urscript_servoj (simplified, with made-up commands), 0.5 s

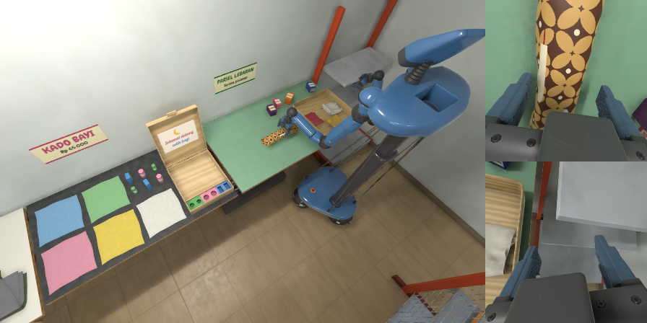R joints 24 4 141 6 -106 -40, 467 -367 1086, 62 -17 -77, 21 -91 37, 74. L joints 24 9 109 4 -110 67, 473 376 920, 16 0 -99, 99 0 16, 88. Torso joints 710. Base. Camera -338 1358 2323, 43 -33 -84, -54 -84 5
right: servoj([0.4268, 0.0777, 2.4683, 0.1048, -1.8537, -0.7017])
right: rq_move(55)
left: servoj([0.4224, 0.1620, 1.9045, 0.0693, -1.9197, 1.1740])
left: rq_move(17)
set_torso([0.710])
set_base([0.000, 0.000, 0.0000])

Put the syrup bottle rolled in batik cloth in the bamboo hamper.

left: servoj([0.4098, 0.1603, 1.8018, 0.0441, -1.8596, 1.1727])
